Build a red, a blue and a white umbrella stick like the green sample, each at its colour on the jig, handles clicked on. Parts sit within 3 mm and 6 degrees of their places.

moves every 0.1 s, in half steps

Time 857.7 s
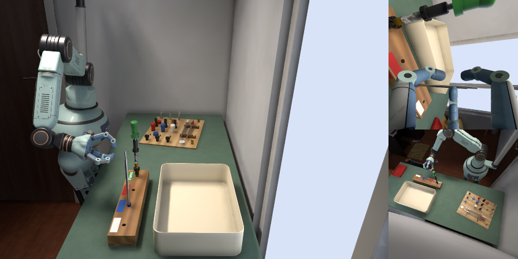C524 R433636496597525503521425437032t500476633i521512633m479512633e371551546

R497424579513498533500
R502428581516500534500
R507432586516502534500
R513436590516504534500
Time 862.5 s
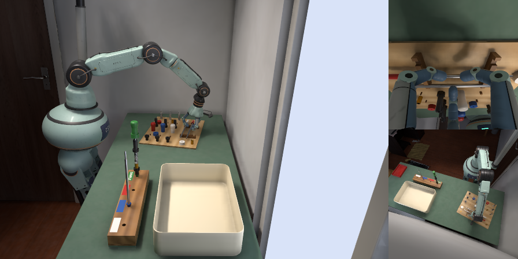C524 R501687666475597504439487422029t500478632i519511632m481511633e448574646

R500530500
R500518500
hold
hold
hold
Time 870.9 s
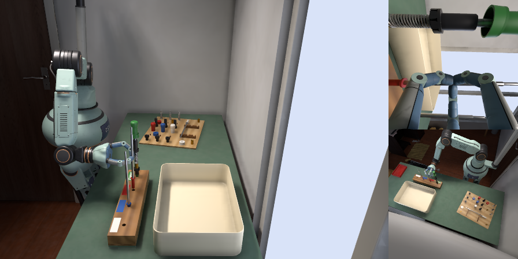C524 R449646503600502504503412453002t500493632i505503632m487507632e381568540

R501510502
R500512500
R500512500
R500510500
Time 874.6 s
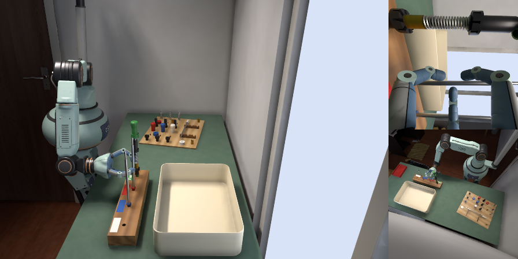C524 R448657503600502504503412453033t500476632i521512633m479512633e382577538

R466492501
R445486503504500505500
R435482509510500513500
R444480516515502522500
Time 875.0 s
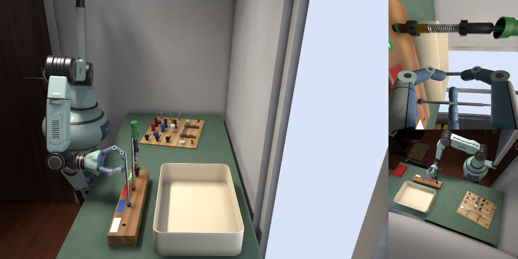C524 R437655504600506503507414450033t500476632i521512633m479512633e375571538

R460482523518502527500
R474484526521502530500
R481486527522502532500
R485488528519504531500
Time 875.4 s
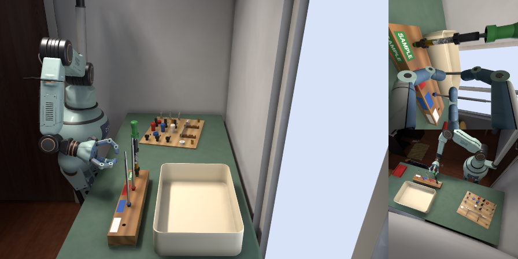C524 R430652509596527503523426437032t500476632i521512633m479512633e371556544

R487488531520506533500
R492488540522506532500
R498486548521506530500
R511486565521506530500
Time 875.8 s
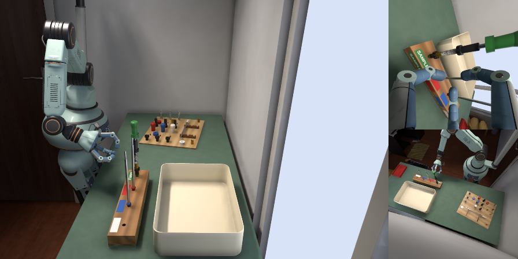C524 R428650518587549504535443426032t500476632i521512633m479512633e373541554

R522488582521504530500
R530488596522504532500
R532488599522506532500
R533488599521506530500
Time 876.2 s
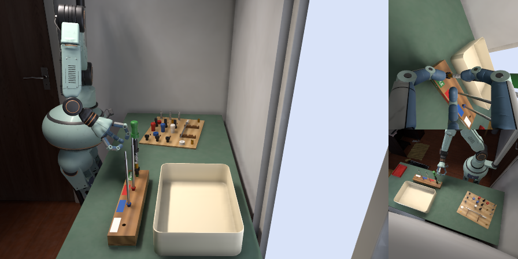C524 R434648538574567510542465416032t500476632i521512633m479512633e381528569

R533488599521506530500
R531488598519506531500
R533488599519508531500
R534490601519508531500
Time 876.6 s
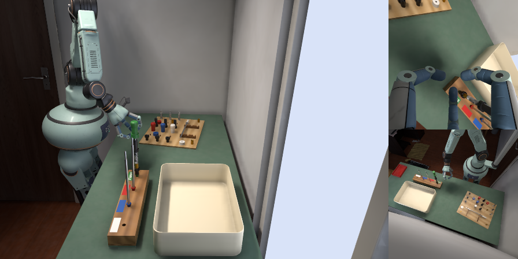C524 R439646558559579516543485411032t500476632i521512633m479512633e388518587

R536492600517510532500
R537496597516514530500
R540500600516516530500
R542504599514518529500
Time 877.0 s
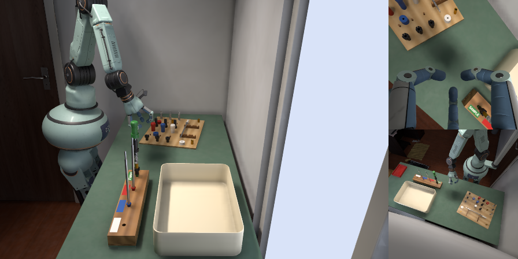C524 R448645583539589522534509406032t500476632i521512633m479512633e393515602

R544510599513520527500
R545514596510524526500
R548516593509526527500
R550522592508528525500
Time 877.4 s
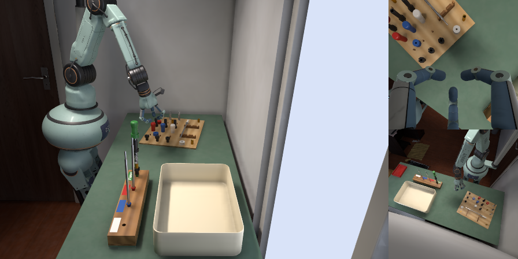C524 R456648602525594523517520403032t500476632i521512633m479512633e400516611

R551526589506530521500
R552528591504532520500
R552530591501532519500
R552532587499532518500
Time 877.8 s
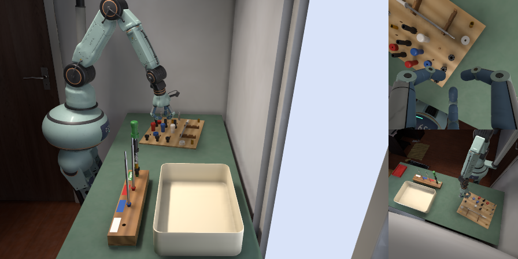C524 R468654625512597521489522403032t500476632i521512633m479512633e412522619

R554534586499534518500
R555534588496534517500
R553536589493532516500
R553536589491532515500
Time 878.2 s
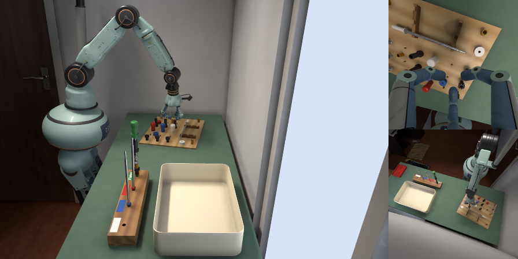C524 R480662644503599515463515408032t500476632i521512633m479512633e425531630

R553536589487532512500
R547532580487530510500
R541528570486526508500
R533522556489520504500
